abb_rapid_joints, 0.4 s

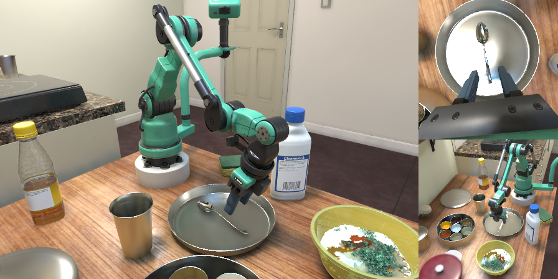R joints 18 35 134 -2 112 -7, 274 -95 63, -37 8 -93, 20 98 0, 34. Camera 485 -524 396, -50 78 -39, 85 53 -2
MoveAbsJ [17.9,34.5,134.5,-2.3,111.8,-7.0], vmax, fine, tool0;
g_MoveTo 34.1;

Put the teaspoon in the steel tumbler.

MoveAbsJ [18.2,36.1,135.1,-2.6,112.2,-7.2], vmax, fine, tool0;
